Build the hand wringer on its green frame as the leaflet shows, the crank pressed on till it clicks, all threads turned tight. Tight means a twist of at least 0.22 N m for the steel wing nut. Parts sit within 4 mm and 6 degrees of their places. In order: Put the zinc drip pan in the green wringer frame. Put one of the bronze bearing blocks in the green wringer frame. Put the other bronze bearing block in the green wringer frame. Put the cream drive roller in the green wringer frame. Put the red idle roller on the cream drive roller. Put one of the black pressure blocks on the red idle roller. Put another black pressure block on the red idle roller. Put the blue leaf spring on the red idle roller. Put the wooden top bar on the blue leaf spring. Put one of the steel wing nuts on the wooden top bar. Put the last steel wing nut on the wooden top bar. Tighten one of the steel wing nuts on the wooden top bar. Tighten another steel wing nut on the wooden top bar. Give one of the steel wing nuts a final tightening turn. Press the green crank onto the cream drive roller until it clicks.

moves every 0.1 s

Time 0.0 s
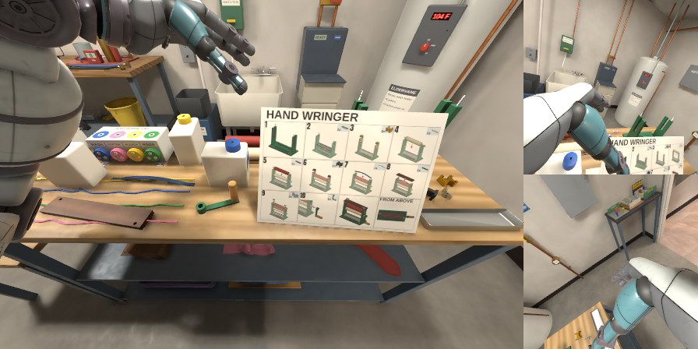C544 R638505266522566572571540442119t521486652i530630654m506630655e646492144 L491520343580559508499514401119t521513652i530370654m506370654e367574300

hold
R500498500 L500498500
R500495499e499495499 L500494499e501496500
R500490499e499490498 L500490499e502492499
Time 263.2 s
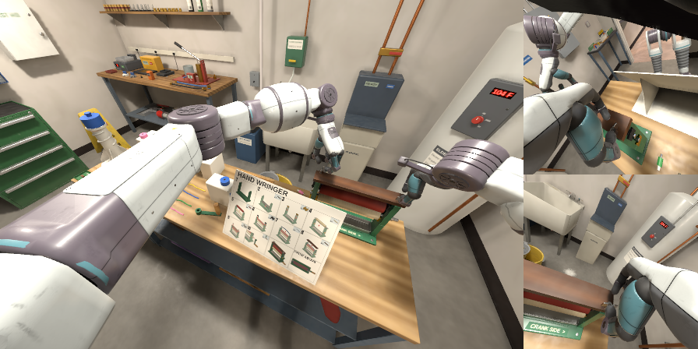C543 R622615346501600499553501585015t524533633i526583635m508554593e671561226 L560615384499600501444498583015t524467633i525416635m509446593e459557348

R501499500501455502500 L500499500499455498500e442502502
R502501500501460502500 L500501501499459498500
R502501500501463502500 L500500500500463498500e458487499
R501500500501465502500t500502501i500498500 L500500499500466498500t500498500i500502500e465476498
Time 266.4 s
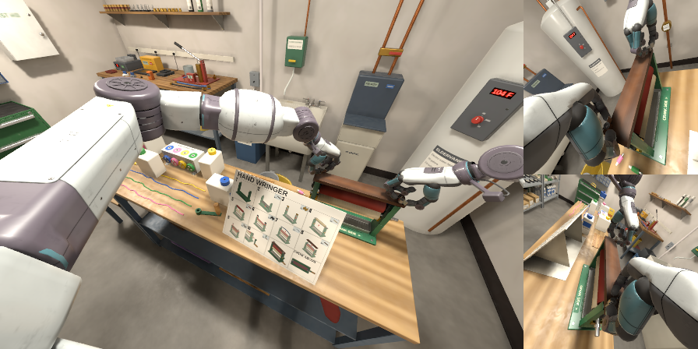C543 R623622346500600499434501575010t524536634i526580635m508554593e672557221 L560622384499600501405500470011t524464633i526419635m509446593e429543348

R498500500501529500500t501501500 L500499500499528499500
R498499500501529500500 L500499500499528499500
R498499500501530500500 L500499500499530500500i500502499e515522501
R499499499500532500500t501501499 L500499500500532500500
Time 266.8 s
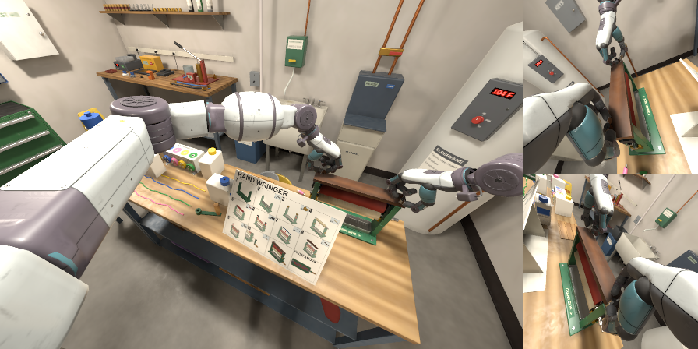C544 R623622345500600499471501596010t524536634i526580635m508554593e673554216 L560622383500600500401500513011t524464633i526420635m509446593e433553348

R499499499500533500500 L500499500500533500500
R499499500501535499500 L500500500500535500500e534512500
R498499501501538499500 L500500500500537500500
R498499501501541499500 L500500500501539501500
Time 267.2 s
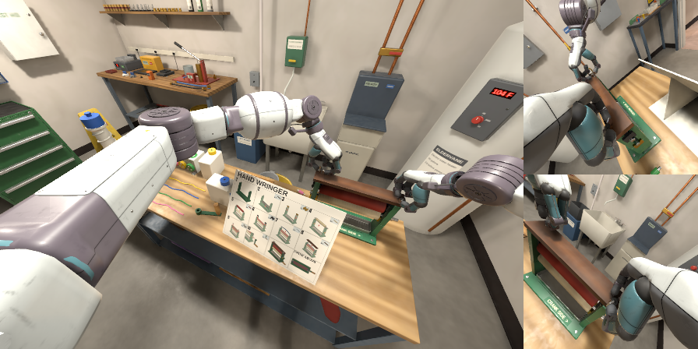C544 R623622345499600499523501597010t524536633i526580635m508554593e672556218 L560621383502600500421501561010t524464633i526420635m509446593e446559348

R499499501500545499500e495520534 L500502500501544501500e557498498
R500498501499550499500t502501500 L500501501501549501500
R499499502499552498500 L500501502501552502500i500501500e568489491
R498499502499546498500 L500501501501546502500
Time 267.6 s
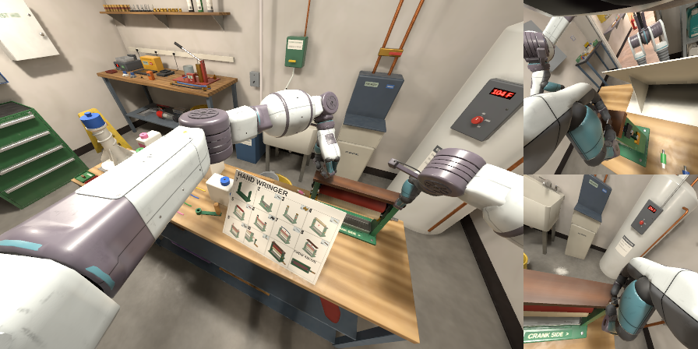C543 R623622345498600500581502559010t524536633i526580635m508554593e669566235 L560622383503600500480501598010t524464633i526420635m509446593e471558347

R498498501500527498500 L500499501501526502500
hold
hold
hold
